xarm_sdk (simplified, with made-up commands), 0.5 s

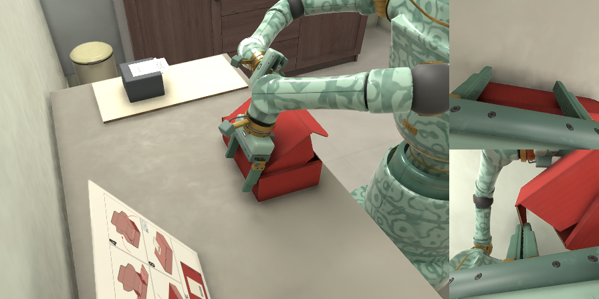R 524 -98 135, 0 100 0, 55 0 -83, 1. L 707 53 49, 32 -5 -95, -2 -100 5, 104. Base. Camera 952 689 703, -24 -72 -66, -94 34 -3
right.set_servo_cartesian([524.0, -98.5, 134.5, -90.0, -33.5, 0.0])
right.set_gripper_position(11)
left.set_servo_cartesian([707.4, 53.3, 48.8, 177.0, -18.8, -0.3])
left.set_gripper_position(804)
base.move(0.0, 0.0, 0.0)

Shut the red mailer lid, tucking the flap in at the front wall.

right.set_servo_cartesian([521.6, -107.8, 147.1, -89.7, -15.3, -0.5])
right.set_gripper_position(291)
left.set_servo_cartesian([707.7, 52.8, 47.9, 176.9, -19.1, -0.3])
base.move(0.0, 0.1, 0.0)
